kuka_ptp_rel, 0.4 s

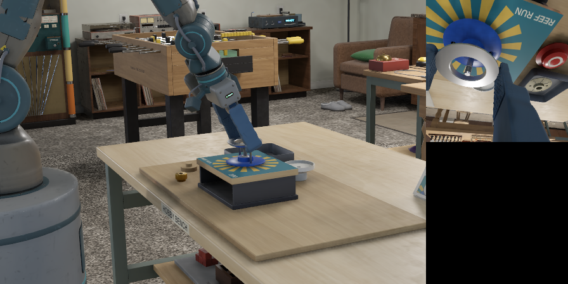R joints 0 17 129 34 12 -33, 530 24 129, 40 11 -91, -3 99 10, 72. Torso joints 145. Camera -70 -1352 460, 36 91 -22, 93 -37 -4

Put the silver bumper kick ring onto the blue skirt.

PTP_REL {A1 -0.32, A2 2.05, A3 0.68, A4 9.57, A5 -2.61, A6 -9.56}
GRIP(62.7)
